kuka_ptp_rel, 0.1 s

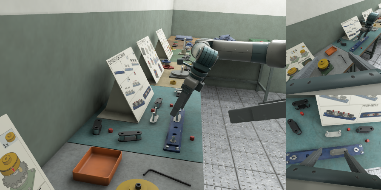R joints 85 32 -87 127 -113 100 108, 545 -121 72, 35 -9 -93, -26 -97 0, 95. L joints 75 127 -65 138 135 -32 139, 384 433 305, 77 -46 -44, -56 -82 -12, 128. Torso joints 663. Base. Camera 512 939 488, 17 -93 -32, -98 -19 6

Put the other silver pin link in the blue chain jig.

R: PTP_REL {A1 0.53, A2 0.53, A3 0.40, A4 -2.67, A5 0.46, A6 -1.48, A7 -5.03}
L: PTP_REL {A1 -0.01, A2 -0.01, A3 -0.05, A4 0.02, A5 -0.04, A6 0.05, A7 -0.01}
